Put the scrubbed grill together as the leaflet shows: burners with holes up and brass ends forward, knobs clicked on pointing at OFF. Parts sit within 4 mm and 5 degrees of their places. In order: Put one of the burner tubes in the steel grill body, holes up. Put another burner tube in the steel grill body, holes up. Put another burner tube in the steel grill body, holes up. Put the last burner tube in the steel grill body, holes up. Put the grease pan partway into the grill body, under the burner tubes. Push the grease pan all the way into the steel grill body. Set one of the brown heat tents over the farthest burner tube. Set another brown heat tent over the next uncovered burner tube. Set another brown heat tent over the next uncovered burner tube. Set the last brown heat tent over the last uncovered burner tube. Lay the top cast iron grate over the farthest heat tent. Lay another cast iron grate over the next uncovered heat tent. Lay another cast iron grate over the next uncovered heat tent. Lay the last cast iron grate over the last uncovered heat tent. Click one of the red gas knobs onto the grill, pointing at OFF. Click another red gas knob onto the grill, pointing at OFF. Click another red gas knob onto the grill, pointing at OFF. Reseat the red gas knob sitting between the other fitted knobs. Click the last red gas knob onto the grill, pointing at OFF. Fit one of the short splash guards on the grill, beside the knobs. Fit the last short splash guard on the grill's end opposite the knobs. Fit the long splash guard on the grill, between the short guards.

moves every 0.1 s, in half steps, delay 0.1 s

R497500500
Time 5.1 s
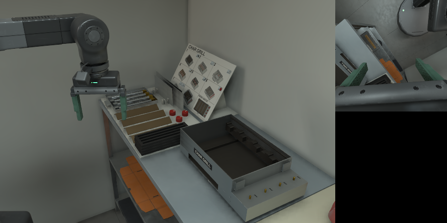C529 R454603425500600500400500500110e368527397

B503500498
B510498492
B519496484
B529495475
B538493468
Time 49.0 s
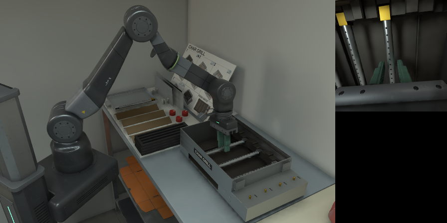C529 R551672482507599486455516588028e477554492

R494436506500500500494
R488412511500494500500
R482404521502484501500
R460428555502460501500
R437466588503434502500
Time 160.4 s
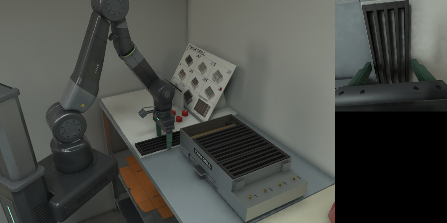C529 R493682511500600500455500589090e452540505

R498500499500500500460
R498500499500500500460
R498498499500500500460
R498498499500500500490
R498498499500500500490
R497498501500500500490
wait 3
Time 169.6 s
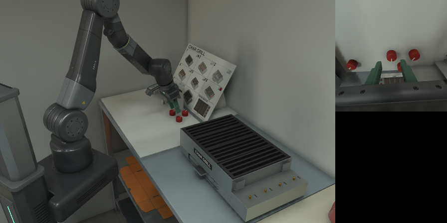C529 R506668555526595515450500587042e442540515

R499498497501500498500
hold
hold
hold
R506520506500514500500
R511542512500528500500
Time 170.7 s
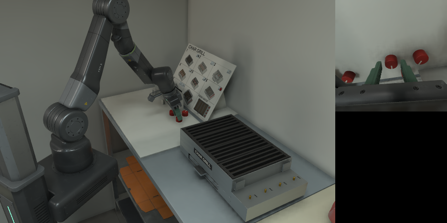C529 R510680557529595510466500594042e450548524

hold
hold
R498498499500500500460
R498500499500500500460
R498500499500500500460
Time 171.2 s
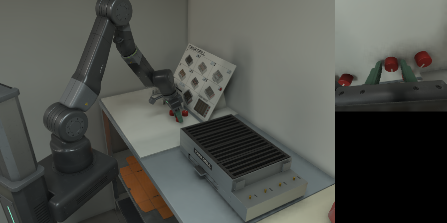C529 R511682558529595510465500594042e451549526

R498498499500500500466
hold
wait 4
R498470499
R498440499
R498418499
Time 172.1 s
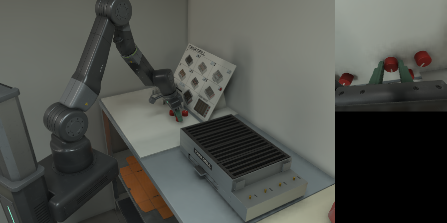C529 R511680558529595510466500594031e450548524

R500408496
R512398481
R527400461
R548428431500498500500
R565462409
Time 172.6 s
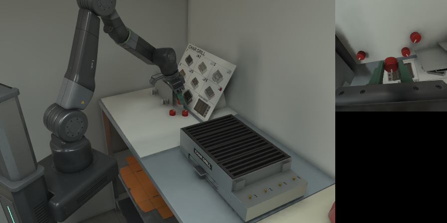C529 R514655553529595511465500594031e439537510

R574484398500498500500
R575494396498498499500
R575498396498498499500
R574498398498498499500
R573500397498498499500
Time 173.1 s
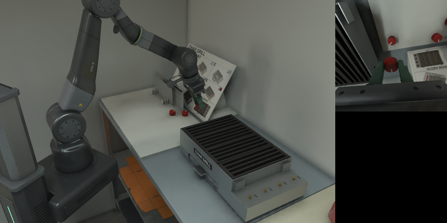C529 R534649527528595512463499593031e447537499

R574498395499498497500
R574498395500498500500
R573498397500498500500
R572498399498498499500
R573498397498498499500
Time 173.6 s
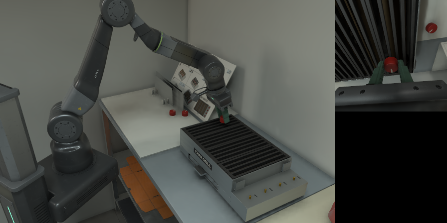C529 R555649498528595513461499592031e461542489

R573498397
R573498397499498497500
R573496400499496497500
R572496399
R573498397500498500500
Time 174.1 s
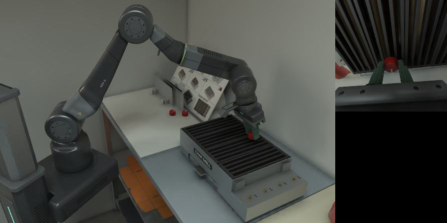C529 R576649469528595513458500591031e477552477

R574498398
R573500400498498499500
R567506405
R552526426501498498500
R533546452
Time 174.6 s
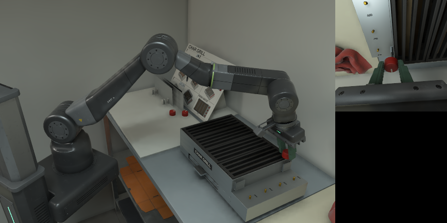C529 R597650441527595513456500590031e495572463

R514550478
R503542495
R497524501498500499500
R497508501
hold
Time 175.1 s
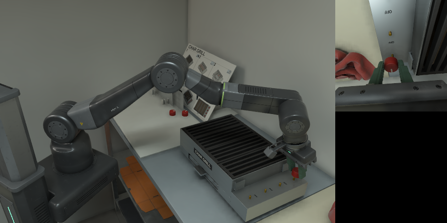C529 R601661435528595514456500590031e500582459

hold
hold
hold
R496498502
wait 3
R497506501500502500500
R497514501
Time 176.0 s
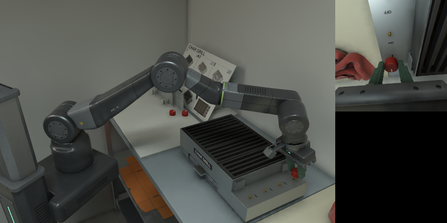C529 R601661435528595514455500590031e500582459

R497516501500502500500
R497512501
R497508501
hold
hold
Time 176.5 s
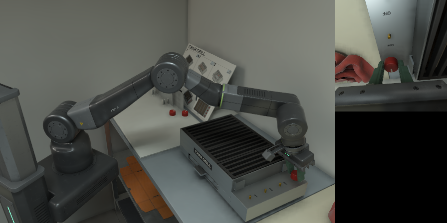C529 R601664435528595513457500590031e501583459

R498506499
R498504499
hold
R499504502
R496504502
hold
R496504500
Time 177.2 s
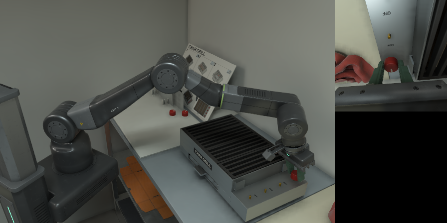C529 R601664435528595513457500590031e501583459

R497504498
R497506498
R497508501
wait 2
R498506499
R499504497
R500504500
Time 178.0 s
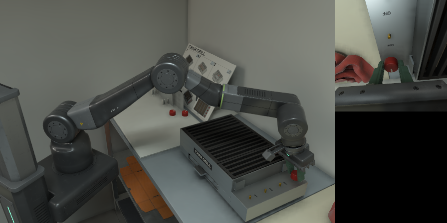C529 R601664435528595514457500590031e501583459

hold
R498504503
R497504505
R495504504
R492504505
R492504502
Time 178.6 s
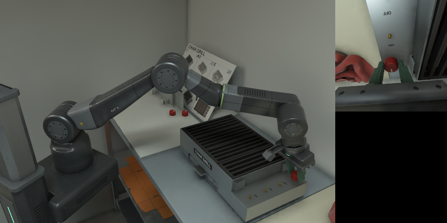C529 R601664435528595513457500590031e501583459

R496504500
R498504496
R499504497
R501506498
R500508500
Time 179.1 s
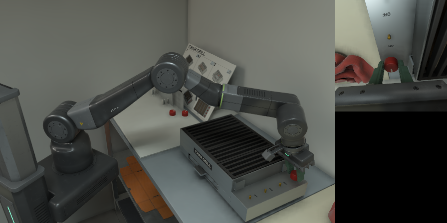C529 R601664435528595514457500590031e501583459

R499508502
hold
hold
R500506500
R501506498
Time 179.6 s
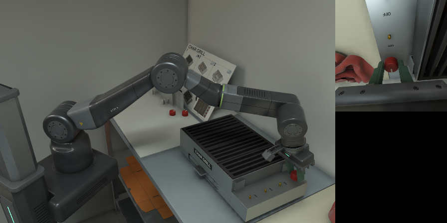C529 R601664435528595513457500590031e501583459

R503504499
hold
R501504503
R500504504
R498504506
R497504508
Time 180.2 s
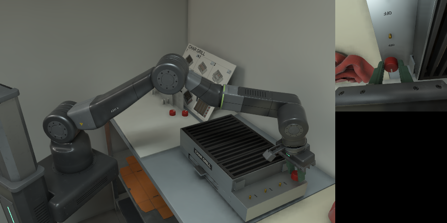C529 R601664434528595513457500590031e501584459

R494504506
R492504505
R492504502
R494504498
R495504497
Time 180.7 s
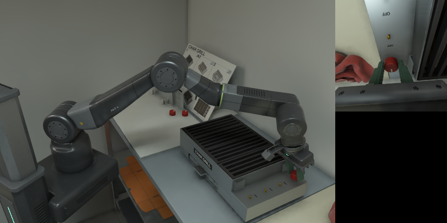C529 R601664435528595513457500590031e500582459

R498504496
R500504496
R502504497
R501506498
R499508502
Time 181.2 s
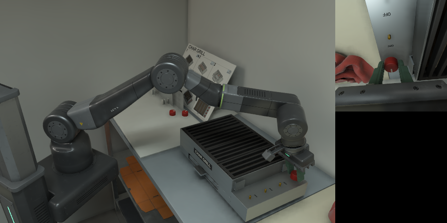C529 R601664435528595514457500590031e501583459

hold
R499508502
hold
hold
R495502504
R492498505
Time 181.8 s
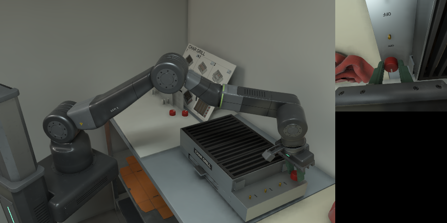C529 R601664435528595513457500590031e501583459

R492502505
R494506501
R496508502
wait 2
R497506501
R497504501
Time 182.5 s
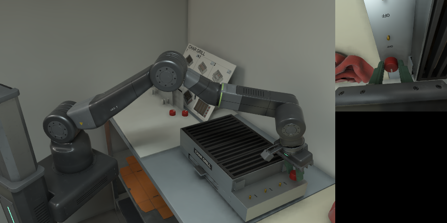C529 R600664435528595513457500590031e500582459

hold
R498504503
R495504504
hold
R494504501
R497502498
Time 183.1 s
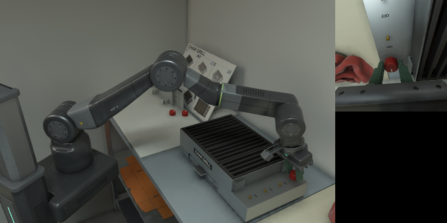C529 R600664435528595513457500590031e500581459

R497504498
R497506501
hold
hold
R498504499
R499502497
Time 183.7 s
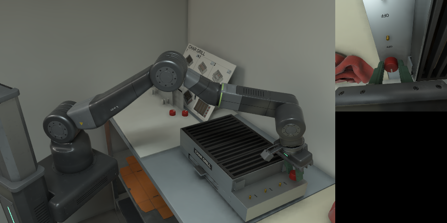C529 R600664435528595513457500590031e500582459

hold
R500498500
R498494503
hold
R493496503
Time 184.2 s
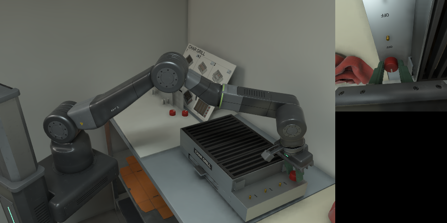C529 R600665435527595513457500590031e500582459

R493498500
R494498498
R493498496
R495498497
R496498495
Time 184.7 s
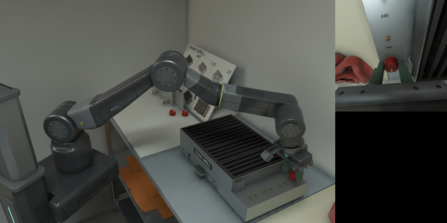C529 R600665435528595514457500590031e500581459

R497500498
hold
R497500501
hold
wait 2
R496508500
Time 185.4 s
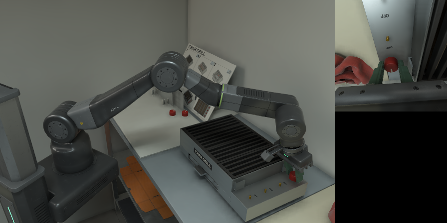C529 R600665435528595513457500590031e500582459

R496516500
R496520500
R496520500
hold
R496520500
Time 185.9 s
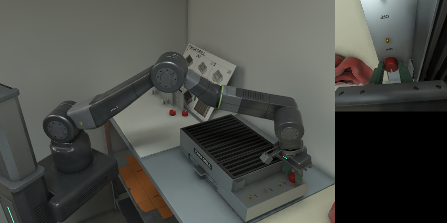C529 R600667435529595513457500590031e501582459

hold
hold
R496506500
R496496500
R496494500
hold
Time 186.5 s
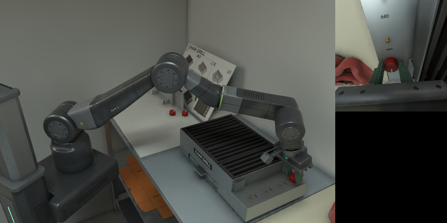C529 R600667435528595513457500590031e501583459

hold
R496494500500500500511
hold
hold
hold
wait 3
